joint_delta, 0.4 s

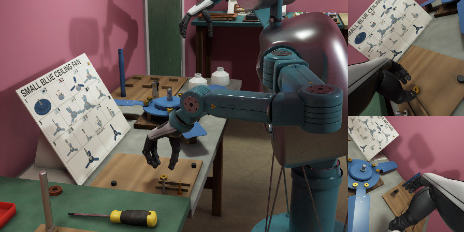R joints 150 67 -88 129 98 -85 51, 468 -230 273, 0 0 -100, 97 26 0, 86, tips 15 -4 124, 21 97 125, 4 98 125. L joints 110 112 -93 127 86 -50 4, 433 448 60, 0 0 -100, -98 21 0, 28, tips 15 -25 125, 24 -69 126, 6 -69 126. Torso joints 96. Base. Camera 146 1512 616, 22 -91 -36, -97 -23 -2

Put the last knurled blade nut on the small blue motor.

R500500500500500500500501t500500500i500499500m500500500 L494501493503481513513499t500500500i500499500m500499500 B500500500
